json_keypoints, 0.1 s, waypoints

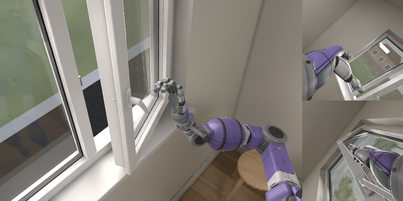R 399 -472 1446, 81 36 46, -15 -64 76, 0, tips 64 96 80, 23 81 105, 5 85 111, -13 78 106. L 313 102 1527, 34 -94 -3, -94 -34 -2, 96, tips 15 12 123, 21 -106 124, 4 -106 125, -13 -107 122. Camera 442 152 2055, -3 -72 -70, -100 6 -2
{"right": {"points": [301.7, -514.3, 1390.6, 400.9, -465.1, 1438.0, 398.0, -477.9, 1453.1], "thumb": [64.1, 95.5, 79.6], "index": [23.0, 80.7, 105.1], "middle": [4.7, 84.6, 111.5], "ring": [-13.4, 78.3, 105.6]}, "left": {"points": [272.0, 214.4, 1529.9, 258.9, 81.8, 1525.5, 367.8, 121.8, 1527.6], "thumb": [15.0, 12.0, 123.1], "index": [21.1, -105.6, 124.2], "middle": [3.9, -106.2, 125.3], "ring": [-12.6, -106.9, 121.5]}}

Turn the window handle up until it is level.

{"right": {"points": [306.9, -507.5, 1346.2, 405.5, -488.9, 1412.8, 397.5, -502.2, 1425.4], "thumb": [64.5, 95.9, 79.9], "index": [22.6, 80.7, 105.1], "middle": [4.7, 84.5, 111.4]}, "left": {"points": [272.0, 214.4, 1529.9, 258.8, 81.9, 1525.7, 367.7, 121.8, 1527.7]}}
